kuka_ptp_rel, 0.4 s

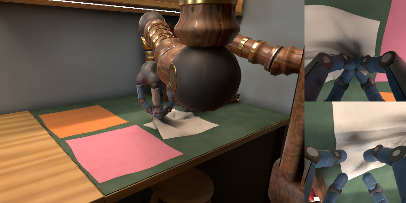R joints -20 -2 2 108 6 -97 -38, 530 -76 49, 11 13 -98, 55 82 17, 48, tips 0 -34 179, 34 0 179, 0 34 179, -34 0 179. L joints 6 -7 -23 113 5 -107 -17, 451 78 58, -4 -12 -99, -82 57 -4, 5, tips 0 13 176, 10 1 174, 1 -11 174, -12 -2 175. Torso joints 528. Base. Camera -223 471 324, 85 -46 -28, -47 -88 3

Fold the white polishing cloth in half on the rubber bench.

R: PTP_REL {A1 -0.50, A2 -3.00, A3 -0.71, A4 3.25, A5 -0.41, A6 -1.32, A7 1.33}
R: GRIP(51.6)
R: SET_index({index_x 1.2, index_y 0.0, index_z 0.0})
R: SET_middle({middle_x 0.0, middle_y 1.1, middle_z 0.0})
R: SET_ring({ring_x -1.2, ring_y 0.0, ring_z 0.0})
L: PTP_REL {A1 0.09, A2 0.57, A3 0.12, A4 -1.13, A5 0.23, A6 0.58, A7 -0.17}
L: GRIP(0.0)
